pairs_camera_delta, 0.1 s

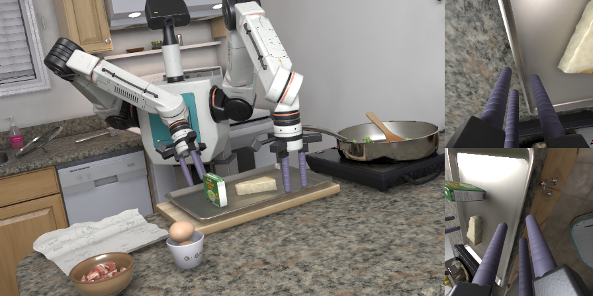R -65 94 1374, 36 87 -33, -91 40 7, 40. L 174 91 1178, 12 96 24, -45 -17 88, 40. Camera 424, -13 -97 -21

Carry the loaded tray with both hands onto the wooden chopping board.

R: position x=-15 y=-36 z=+10 rotation rx=+0.0 ry=+0.1 rz=+0.0 | L: position x=-13 y=-37 z=-12 rotation rx=+0.0 ry=+0.1 rz=-0.1
